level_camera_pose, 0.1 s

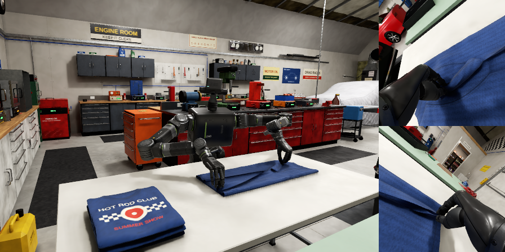R 151 452 1054, 16 94 -31, 43 -35 -83, 0, tips 16 38 125, 21 53 126, 6 53 127, -13 47 122, -28 49 109. L 563 442 1376, -8 99 9, -62 -12 77, 0, tips 15 -41 125, 22 -55 126, 2 -49 125, -12 -47 122, -27 -49 109. Base. Camera 1287, 0 16 99, 100 -1 0
R538613513516594469543465417000t500500500i500500500m500500500r500500500l500500500 L641611594492599509438488577000t500500500i500500500m500500500r500500500l500500500 B500500500

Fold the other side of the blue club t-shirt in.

R538613513515594471543467416000t504537481i498476489m499488493 L641611593492599511438487577000t505463480i497522490m502509495
